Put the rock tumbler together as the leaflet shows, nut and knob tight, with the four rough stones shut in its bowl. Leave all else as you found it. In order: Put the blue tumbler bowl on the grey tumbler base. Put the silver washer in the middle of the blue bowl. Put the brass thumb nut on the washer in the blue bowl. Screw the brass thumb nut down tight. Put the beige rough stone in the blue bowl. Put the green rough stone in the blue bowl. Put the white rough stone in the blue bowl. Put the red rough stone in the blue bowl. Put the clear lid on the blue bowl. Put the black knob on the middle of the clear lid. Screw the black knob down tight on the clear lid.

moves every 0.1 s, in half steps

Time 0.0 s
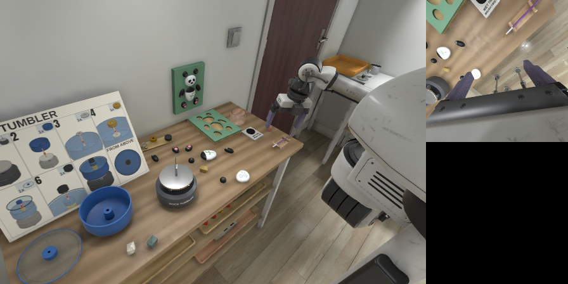C540 R572625428491599508598507521110e655587381

hold
B505502500
B516508500
B530515500
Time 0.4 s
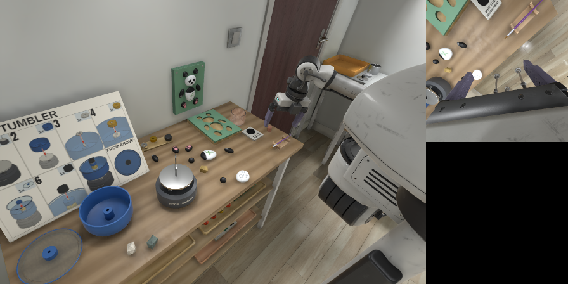C540 R570625430491599508598508521110e653587382

B538519500
B535518499
B522511499
hold
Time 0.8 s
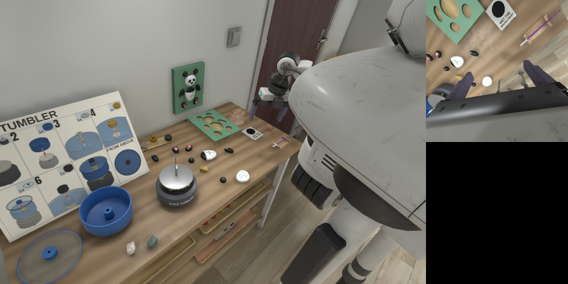C540 R558625439491599508598507520110e641587391

hold
hold
hold
hold
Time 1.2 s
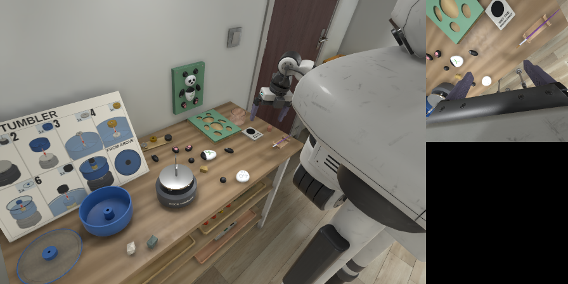C540 R559625438491599508598507520110e642587390

hold
R497500497
R480496485502494499500
R458492471504486500500
R433486454507478501500
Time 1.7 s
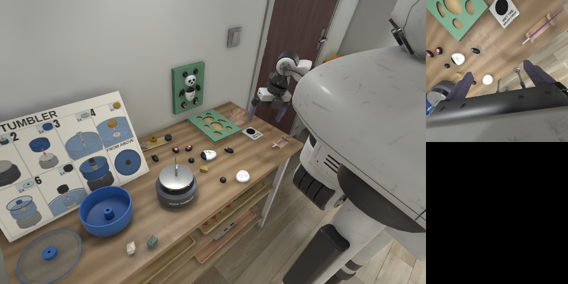C540 R555624435491599509597507525110e640587392

R417484443509474500500
R407484437509470500500
R407484437507470501500
R407484437508470503500
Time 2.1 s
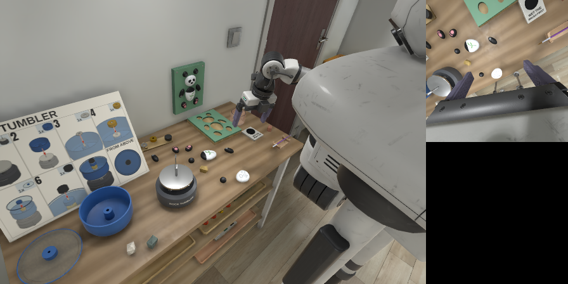C540 R538621423488598513590505543110e632582400

R407484435508470503500
R407486435508470503500e427476553
R407486435508470503500e421478553
R407488435509470505500
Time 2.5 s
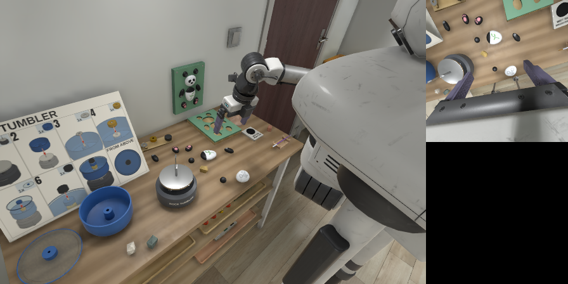C540 R519618410484597516579503561110e618577411

R407488435509470505500
R407488435507470506500
R404490434507470506500
R406492433507470506500
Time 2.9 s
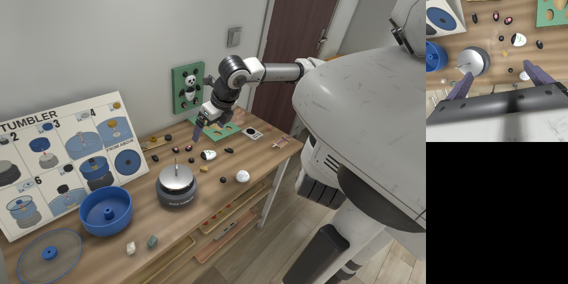C540 R501616397477596517565502576110e598570419

R406496433507472506500
R407502435505472506500e394486518
R411508439505472506500e398496513
R435522455505478506500
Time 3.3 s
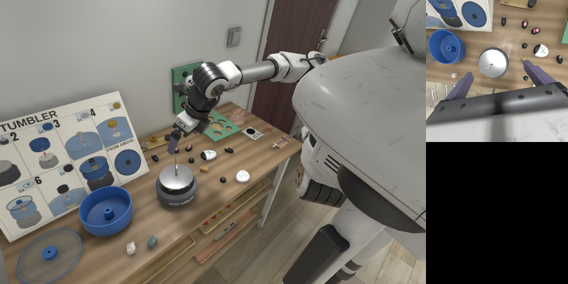C540 R482616384470594516548500588110e576567422

R462530474502486505500
R486524489
hold
R500500500500498500500
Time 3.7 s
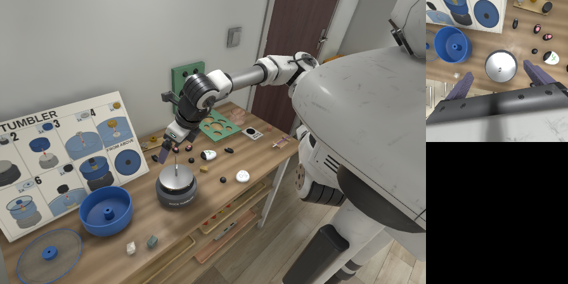C540 R477620380467593515543500590110e571568423

R500500500
hold
hold
hold
R479514488500496500460
